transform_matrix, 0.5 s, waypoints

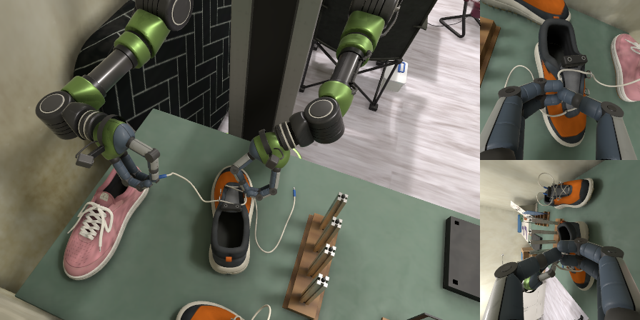R 519 -135 214, 38 79 -48, 12 -56 -82, 0, tips 0 -7 130, 12 5 130, -12 6 130. L 448 38 115, 61 -28 -74, -14 -96 24, 0, tips 0 5 130, 12 -4 131, -12 -5 132. Base. Camera 810 71 790, -55 -8 -83, -22 98 4
right matrix: 0.918 0.116 0.379 0.519 -0.255 -0.559 0.789 -0.135 0.303 -0.821 -0.484 0.214; gripper: 0.000; thumb: 0.000 -0.007 0.130; index: 0.012 0.005 0.130; middle: -0.012 0.006 0.130
left matrix: 0.776 -0.141 0.615 0.448 0.043 -0.960 -0.275 0.038 0.629 0.240 -0.739 0.115; gripper: 0.000; thumb: 0.000 0.005 0.130; index: 0.012 -0.004 0.131; middle: -0.012 -0.005 0.132
base: 0.000 0.000 0.000

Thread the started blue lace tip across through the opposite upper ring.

right matrix: 0.918 0.115 0.379 0.519 -0.256 -0.559 0.789 -0.135 0.303 -0.821 -0.484 0.213; thumb: 0.000 -0.004 0.129; middle: -0.012 0.003 0.128
left matrix: 0.686 -0.525 0.504 0.442 -0.356 -0.846 -0.396 0.023 0.635 0.092 -0.767 0.116; gripper: 0.001; thumb: 0.000 0.001 0.127; index: 0.012 -0.002 0.130; middle: -0.012 0.000 0.129
